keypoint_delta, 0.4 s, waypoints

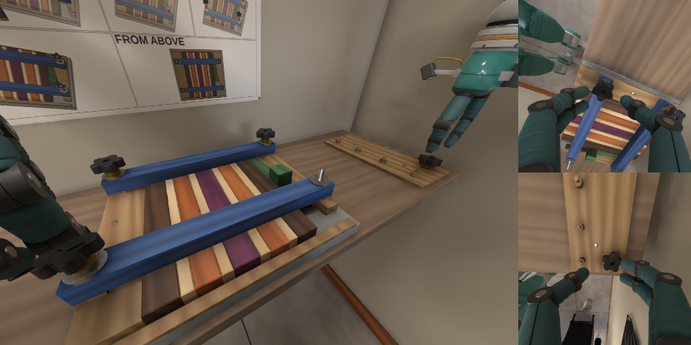R 359 136 323, -2 100 0, 83 1 56, 44, tips 0 -31 145, 12 31 146, -12 30 146. L -149 86 80, 0 100 1, -74 0 67, 44, tips 0 31 145, 12 -30 146, -12 -30 146. Base. Head -22 33. Camera 210, 0 55 84, 100 0 0

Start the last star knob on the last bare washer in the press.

R512511506502500493502500507t500499500i500500500m500500500 L500500500504500497497500503t500500500i500499500m500500500 B500500500
